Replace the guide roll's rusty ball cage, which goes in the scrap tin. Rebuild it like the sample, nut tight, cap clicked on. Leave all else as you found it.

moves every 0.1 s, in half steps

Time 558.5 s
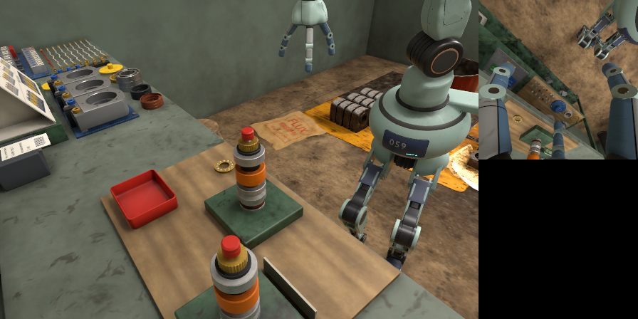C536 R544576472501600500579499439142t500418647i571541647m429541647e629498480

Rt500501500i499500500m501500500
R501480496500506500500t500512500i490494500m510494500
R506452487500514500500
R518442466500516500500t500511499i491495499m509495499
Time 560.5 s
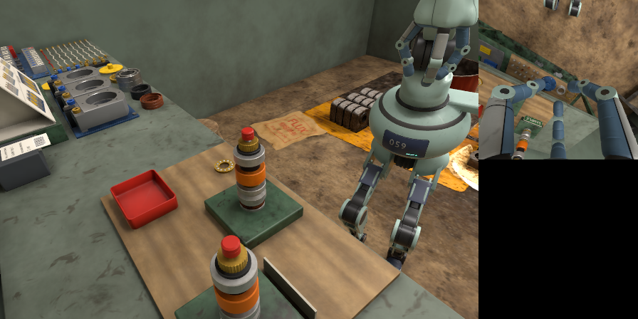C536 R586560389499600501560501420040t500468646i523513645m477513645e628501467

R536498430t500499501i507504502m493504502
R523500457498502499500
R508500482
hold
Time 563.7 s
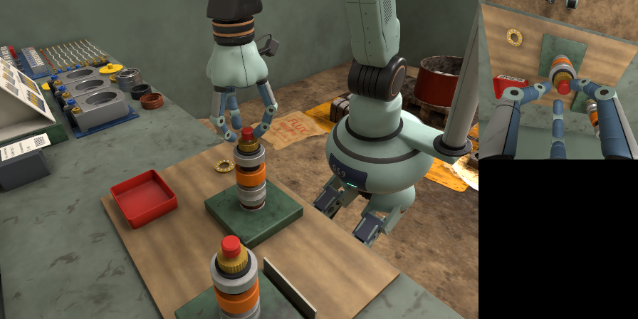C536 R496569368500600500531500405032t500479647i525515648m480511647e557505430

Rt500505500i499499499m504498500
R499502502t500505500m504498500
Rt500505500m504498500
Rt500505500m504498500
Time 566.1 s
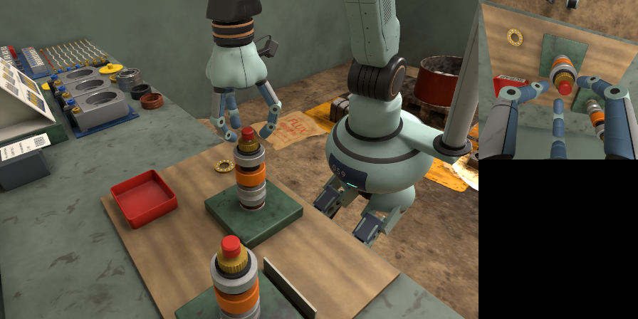C536 R496569368500600500531500405048t500471646i537522646m480512646e557505430

Rt500496500i498498500
Ri493495500m497501500
Ri491495500
Ri491494500
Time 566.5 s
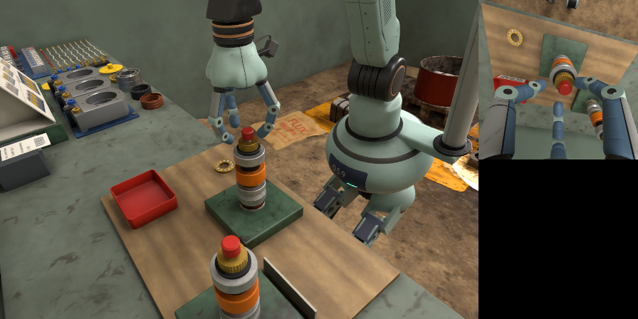C536 R496569368500600500531500405046t500470647i530518646m475514646e557505430

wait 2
Ri498499500
Ri498499500
hold
Ri498499500
Ri497499499
R500500500
R503500499
R505500497i497498499
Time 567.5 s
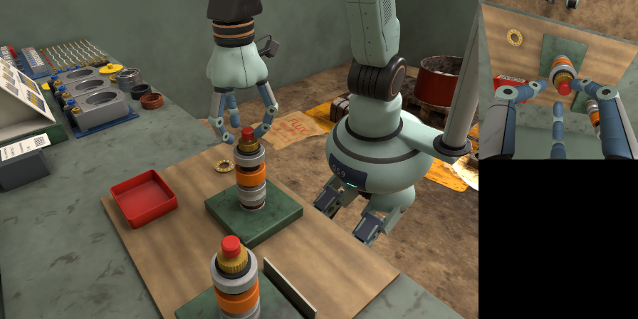C536 R497569368500600500531500405043t500471647i526515647m475514646e557505430

R507500498
R508502501i499499500
R508502501i501500500
R509500499
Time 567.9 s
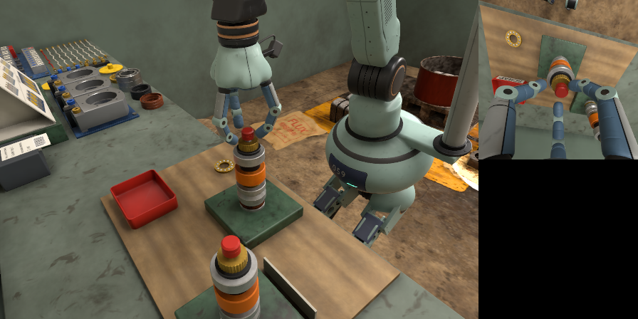C536 R498570368500600500532500405041t500471647i524514646m475514646e558504431

R507500498
R504500499
R504500501
hold
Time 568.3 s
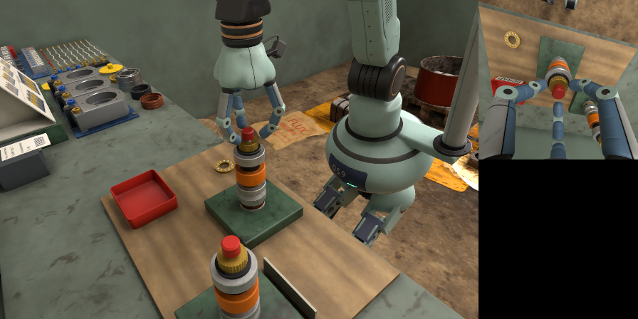C536 R499570368500600500531500405042t500471647i525514646m475514646e559504431

hold
hold
R503500499t500505500i497498500m504498500
hold
R502500501t500505500i497498500m504498500
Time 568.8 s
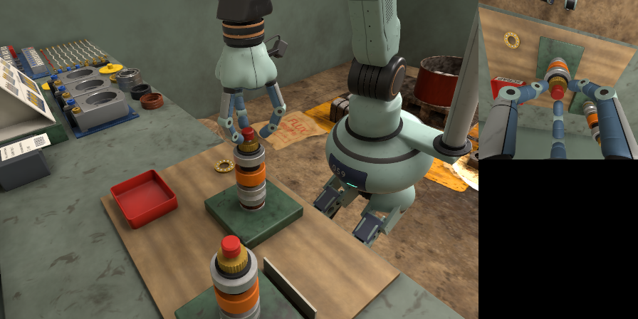C536 R500569368500600500531500405035t500475646i522513646m478513646e559504431

Rt500505500i496498500m504498500
Rt500505500m504498500
Rt500505500i496498500m504497500
Rt500505500i496498500m504497500
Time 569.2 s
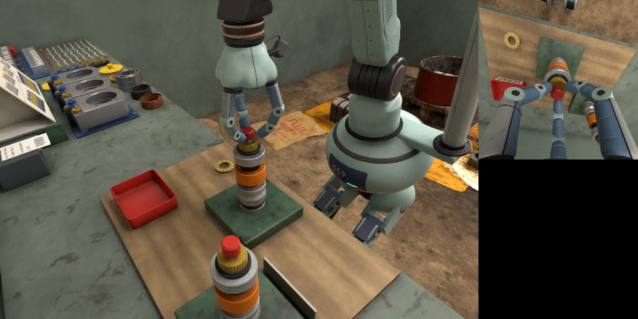C536 R500569368500600500531500405025t500480646i519511646m482511646e559504431

Rt500505500m504497500
Rt500505500i496498500m502499500
Rt500499500m499500500
Rt500499499i496498500
Ri496498500
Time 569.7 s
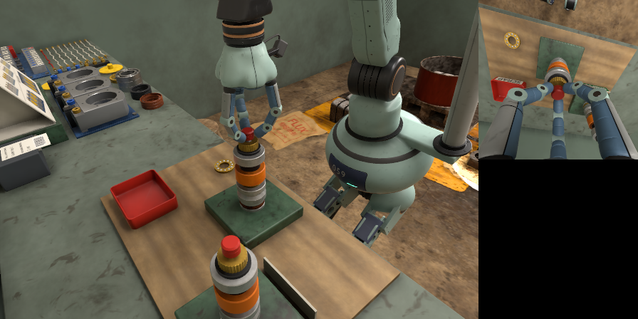C536 R500569368500600500531500405021t500482647i514508646m482510647e559504431

hold
Rt500503499i497498498m505498498
Rt500508497i491495495m511494495
Rt500510496i488493493m514492493
Rt500512494i485491491m516491491
R500500500t500514493i482490489m518489489
hold
Rt500513494
Ri483492490m518490490
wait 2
R500492500
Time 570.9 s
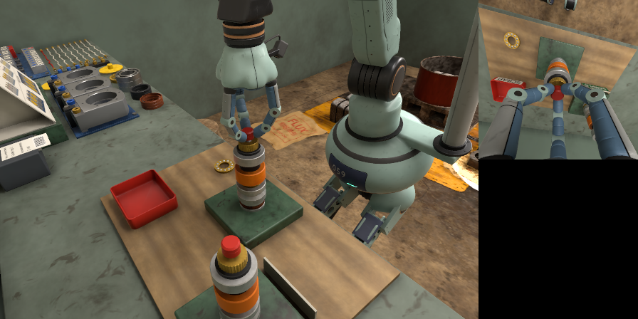C536 R500570368500600500531500405016t500484646i512506646m484509646e559504431

R500482500
R500474500t500514493i482491488m520489488
R500472500t500513493i483492489m519489489
R500486500
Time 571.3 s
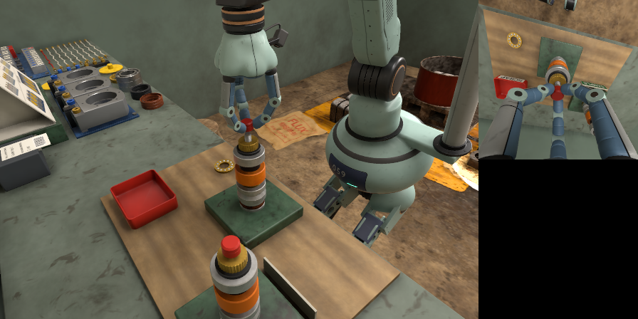C536 R500565368499600500531500405016t500484646i512506645m484509646e559504431

R500496500i484492490
hold
hold
R491492495500508500500
R481488487500516500500
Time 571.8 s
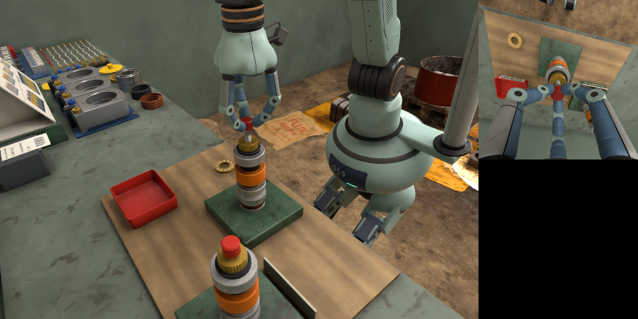C536 R499564368500600500529500404016t500484645i512506645m484509646e559504431

R468508481500526500500
R462534476500534500500
R456546475500538500500
R456546475500538500500
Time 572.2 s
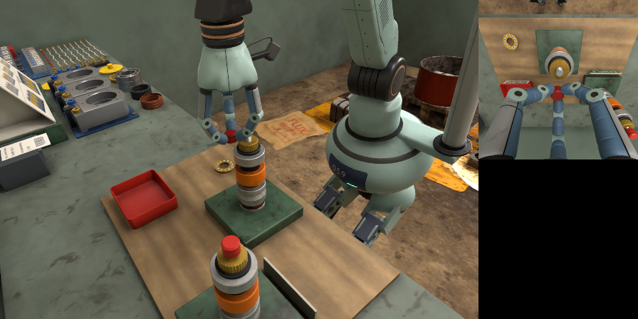C536 R492569363500600500506500400016t500484645i512506645m484509646e552509425

R458546473500538500500
R458546473499538502500i483493491
R456546475497536501500
R456546475497538501500
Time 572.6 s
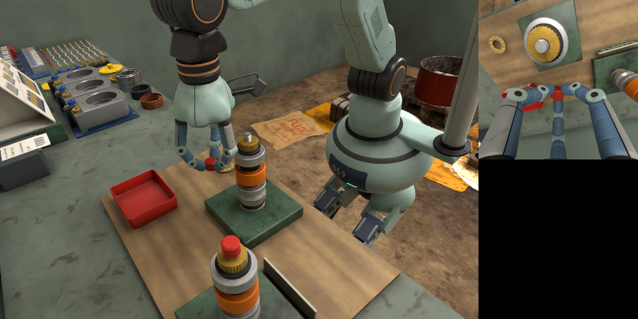C536 R484578358500600501482501402016t500485645i512507646m484509646e544517418

R456546475500538500500
R458546473500538500500
R462548476499536502500
R463552479499538502500
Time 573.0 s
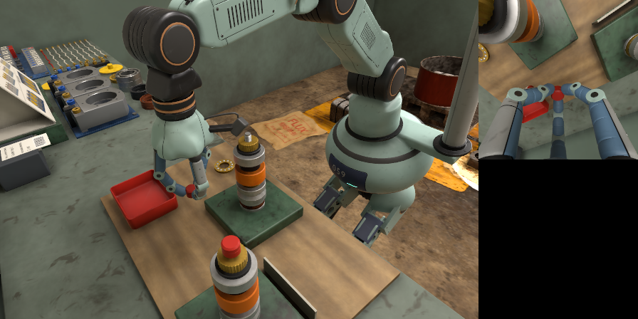C536 R473589352500600501452501412016t500485645i512507646m484509646e536527411

R467556480498538499500
R472558482498536499500
R477564486499538502500
R482566490499538502500
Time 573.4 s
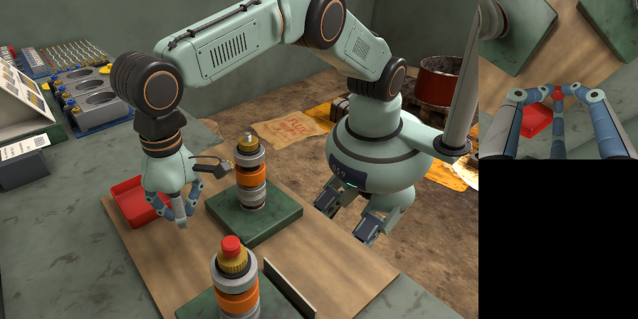C536 R467602348500600501429500430016t500485645i512507646m484509646e531536407

R489564494500534500500
R495558496500528500500
R499538497500516500500
hold
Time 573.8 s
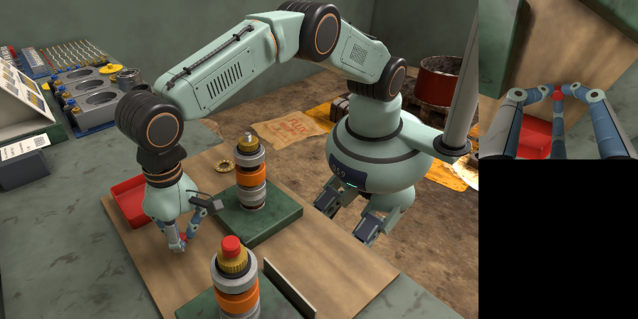C536 R465614347500600501416501446016t500485645i512507646m484509646e528541405

hold
hold
hold
R500510500
R501520498
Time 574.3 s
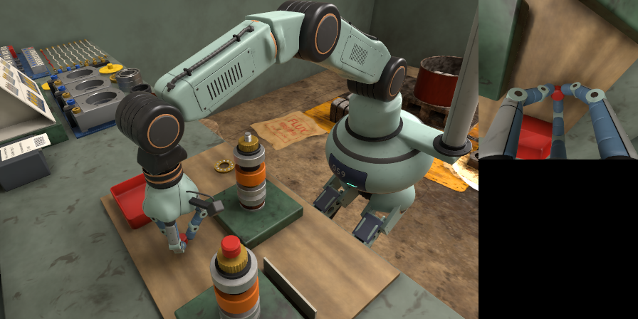C536 R465614347500600501416500446016t500485645i512507646m484509646e528541405

R501520498
R500514500
R500506500
Ri481493489m521489488
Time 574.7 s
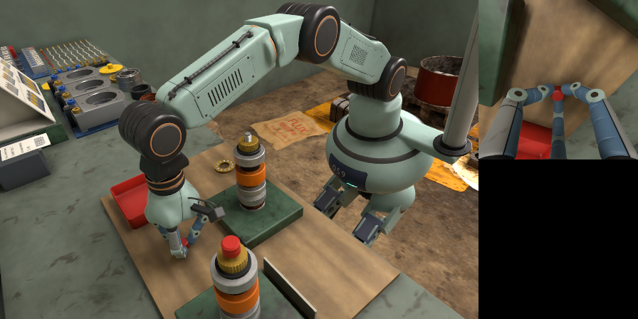C536 R465617347500600501416500446016t500485645i512507646m484510646e528541405

Rt500515492i479491486m523487485
Rt500517490i477490484m525486483
Rt500514493i481491489m521488488
Rt500505498i493497497m507496497
Rt500499500i501501500m499501500
Rt500496500i503502500m497502500
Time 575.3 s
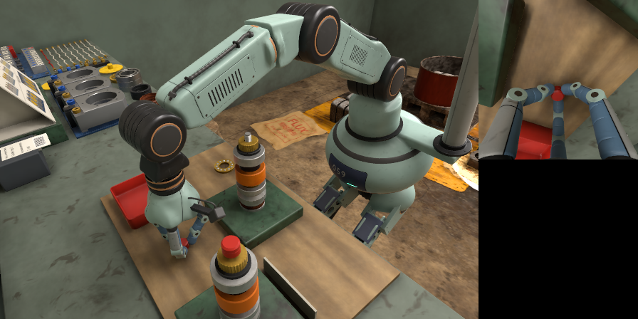C536 R465617347500600501416500446017t500484645i512507646m484510646e528541405

Rt500495500i504503500m496502500
Rt500492500i509505500m494503500
Rt500494501i508504501
Ri506503501m495503501
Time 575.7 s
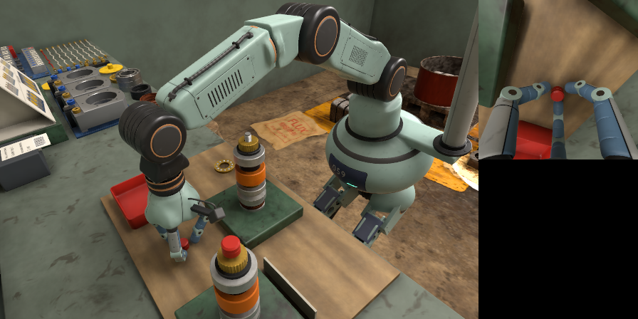C536 R465618347500600501416501446031t500476646i519511646m479513646e528541405

Rm496502501
Rm498501501
hold
Ri502501501
hold
R500496500500502500500t500493500i508504500m493504500
R503468503500506500500t500490500i513507500m488506500
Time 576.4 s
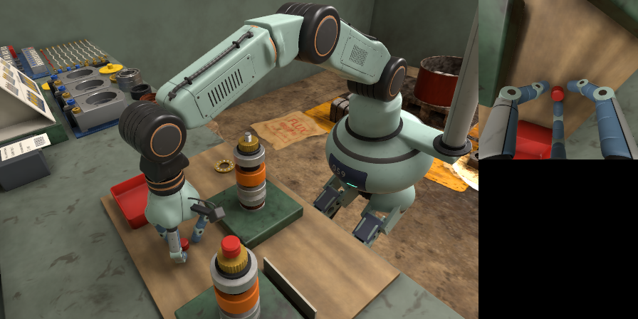C536 R465617347500600501416500446038t500474646i523513647m475514647e528541405

R507436504500510500500i510505500m493504500
R516430510500520500500t500495500i504503500m498501500
R523444514500532500500
R527452515500536500500i499500500
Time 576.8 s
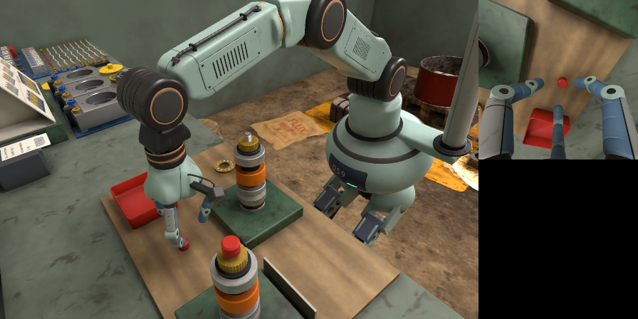C536 R468606348500600500410500456056t500465646i532518647m468518647e532534407

R526454517500538500500i499499500
R526454517500538500500
R526454517500536500500
R527454515500536500500
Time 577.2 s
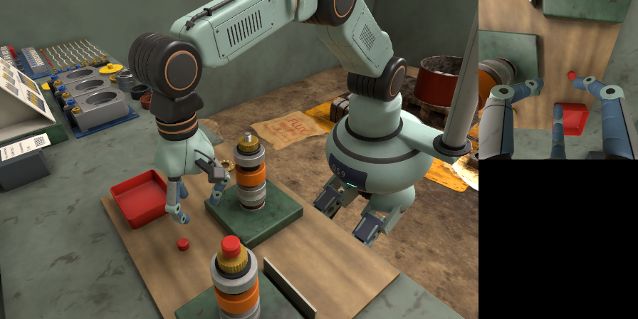C536 R473596352500600500401500483055t500465646i531518647m469518647e537526412

R527456515501538498500
R527456515501538498500
R527456515500536500500
R527454515500536500500
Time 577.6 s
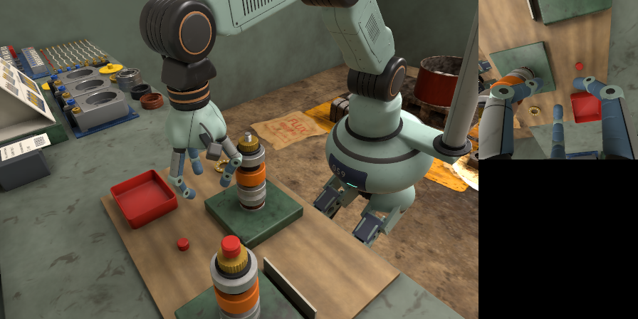C536 R480585356500600500401500515054t500465646i531517647m469518647e542519416

R526456517498536499500
R526456517498538499500
R526454517501538498500
R525454515501536498500
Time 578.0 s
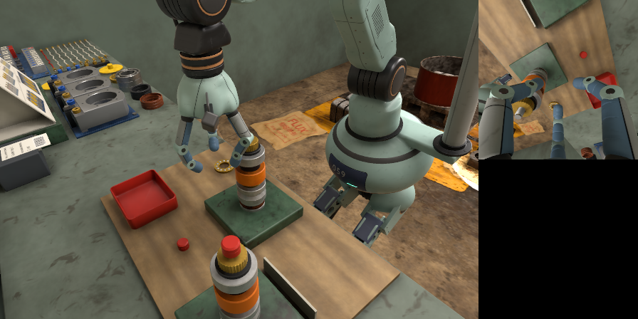C536 R486575359500600500409500542054t500465646i531517647m469518647e547514420

R525456515500536500500
R527456515500536500500
R528454518500538500500
R527456515501538498500
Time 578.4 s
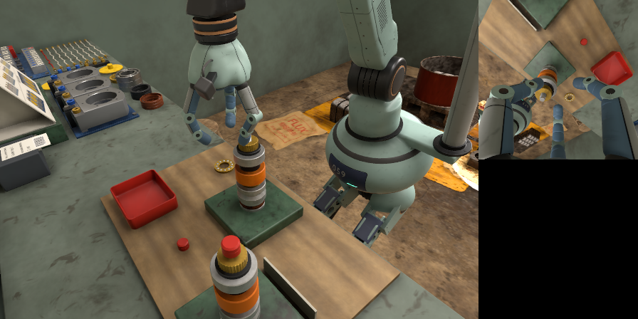C536 R491565363500600500424500565054t500465646i531517647m469518647e552509425

R527456515501536498500
R525458515500536500500
R525464515500536500500
R521476513500536500500
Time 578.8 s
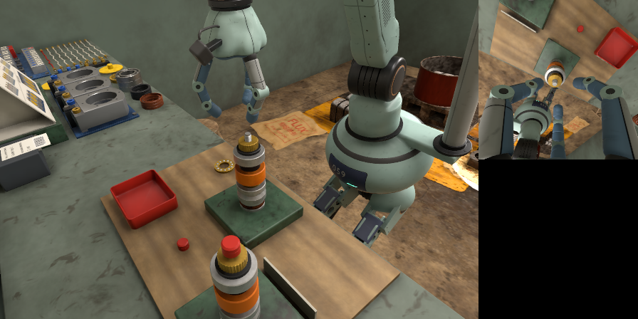C536 R497556366500600500445500583054t500465646i531517647m469518647e556506428

R515490511501538498500
R512506508501538498500
R509522505500536500500
R506536502500536500500
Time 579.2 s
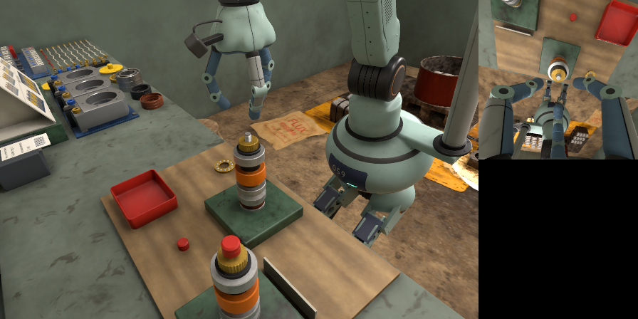C536 R500557368500600500470500595054t500465646i531517647m469518647e559504431

R502546501500536500500
R500554500500536500500
R500550500500532500500
R500530500500520500500
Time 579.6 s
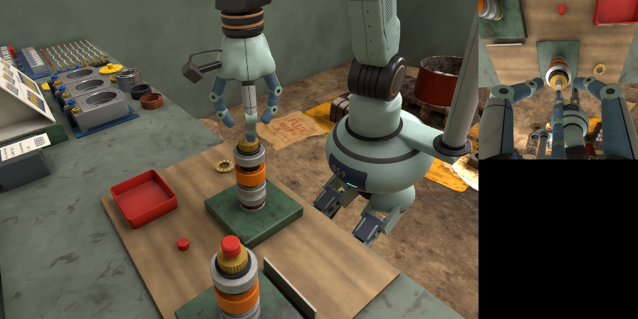C536 R500567368501600500496500600054t500465646i531517647m469518647e559504431

hold
hold
hold
hold
R496514499t500505500i496498500m505497500
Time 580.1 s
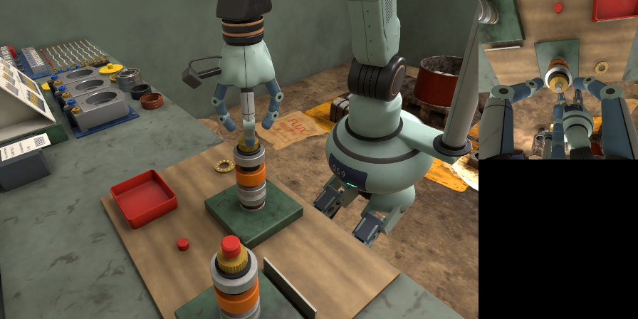C536 R500569368501600500499500600054t500465646i531517647m469518647e559504431

R492526497
R494526498i496498500
R498522499t500505500i496498500m505497500
Rt500505500i496498500m505497500
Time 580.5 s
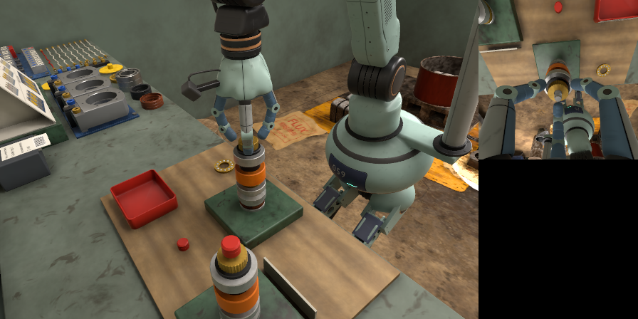C536 R499573368501600500499500600045t500470646i527515647m474515647e558505430

R500504500i496498500m505497500
Rt500505500i496497500m505497500
Rt500504500i496497500m501500500
Rt500505500i496497500
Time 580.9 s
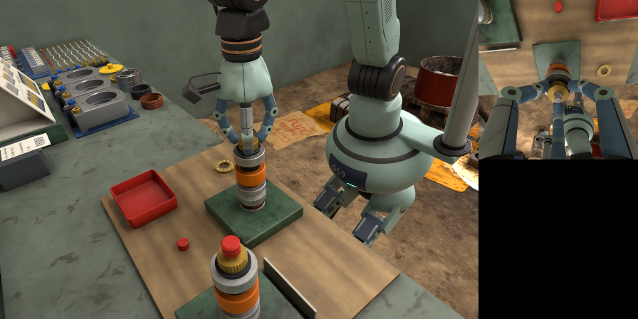C536 R499575368501600500499500600034t500476647i522512647m478512647e558505430

Rt500499500i495498500
Rt500504498i495497498m508495497
Rt500511495i487492493m517490492
Rt500515494i483490491m520488490
hold
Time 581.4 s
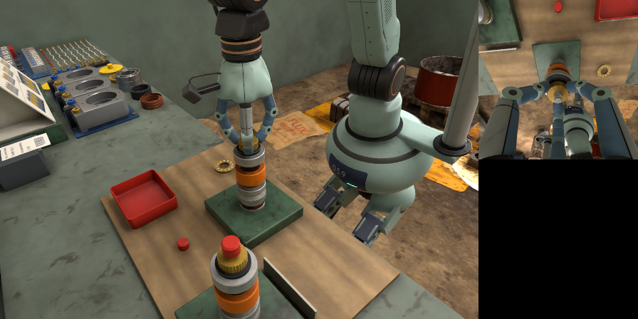C536 R499575368501600500499500600030t500477646i519511646m479512647e558505430

Rt500514494
Ri484490491
R500498500500498500500t500516492i481489489m522488488
R500498500500490500500t500518492i479488488m524487487
R500500500500480500500t500518491i478487487m524486486
R500498500500468500500t500519492m525485486
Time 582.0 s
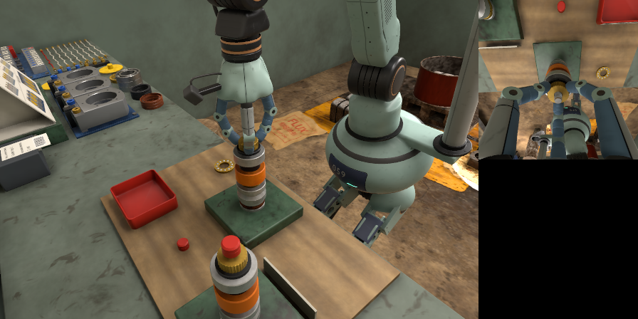C536 R499575368501600500494500600029t500478646i519511646m480512646e558505430

R500498500500458500500t500519491i477486486m525485485
R500498500500450500500
R499498502499446502500t500520490i476486485m526485484
R499498502499444502500m526484484
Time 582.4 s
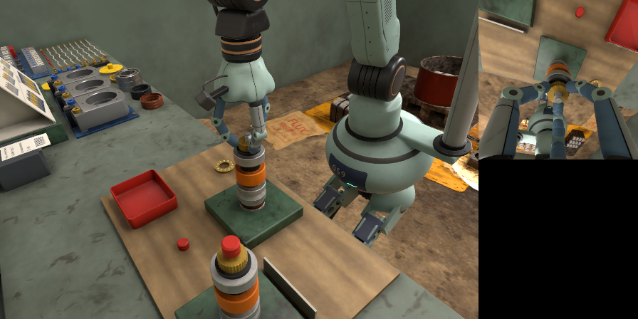C536 R499575368500600500457500590029t500478646i519511646m480512646e558505430

R500498500500444500500t500522489i474485483m528484482
R498498499500442500500t500523488i473484482m529483481
R497498501500444500500
R499498502500466500500
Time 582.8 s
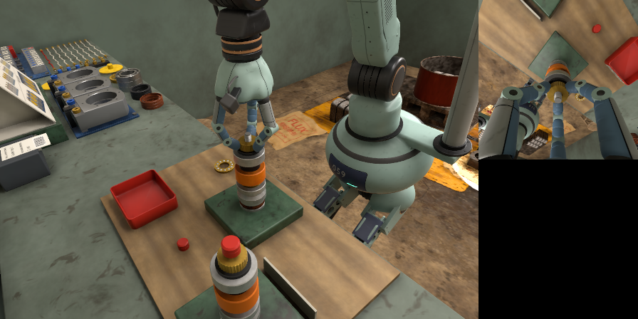C536 R499575368500600500427500569029t500478646i519511646m480511646e558505430

R499498502500488500500
hold
hold
R498498499500474500500
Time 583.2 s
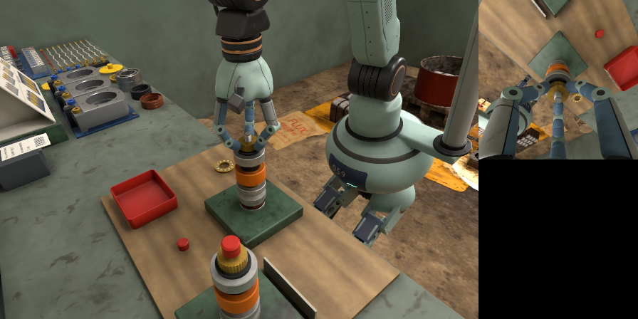C536 R499575368500600500420500560029t500478646i519510646m480511646e558505430

R498498499502444501500
R497498501502418501500
R497498501500400500500
R497498501500390500500
